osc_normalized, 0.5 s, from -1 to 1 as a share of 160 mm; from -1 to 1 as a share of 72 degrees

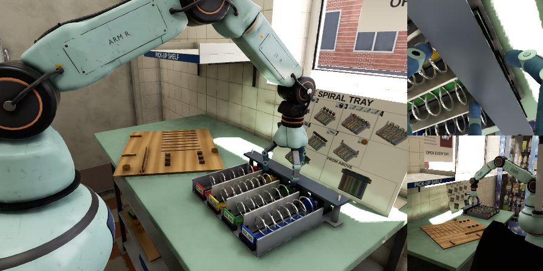R 603 -94 77, 1 0 -100, 47 -88 1, 95, tips 0 -62 147, 41 24 147, -51 29 146. Base. Camera 15 -530 451, 51 78 -35, 83 -55 0

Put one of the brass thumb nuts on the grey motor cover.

[0.000, 0.000, 0.070, 0.000, 0.000, 0.000, -0.34, 0.000, 0.000, 0.000, 0.000, 0.000, 0.000, 0.000, 0.000, 0.000, 0.000, 0.000, 0.000]
